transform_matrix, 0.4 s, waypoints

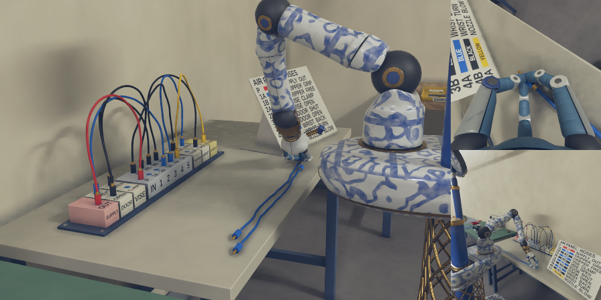R 332 -379 24, -9 -71 -70, 8 70 -71, 4, tips 0 -8 143, 10 2 144, -11 2 144. Base. Camera 110 1279 530, 27 -92 -27, -96 -27 -3
matrix: -0.992 0.081 -0.092 0.332 0.123 0.698 -0.705 -0.379 0.007 -0.711 -0.703 0.024; gripper: 0.004; thumb: 0.000 -0.008 0.143; index: 0.010 0.002 0.144; middle: -0.011 0.002 0.144
base: 0.000 0.000 0.000

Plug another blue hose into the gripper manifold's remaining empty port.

matrix: -0.988 0.142 -0.062 0.335 0.145 0.708 -0.691 -0.377 -0.054 -0.692 -0.720 0.060; gripper: 0.007; thumb: 0.000 0.007 0.133; index: -0.013 -0.007 0.126; middle: 0.013 -0.007 0.127
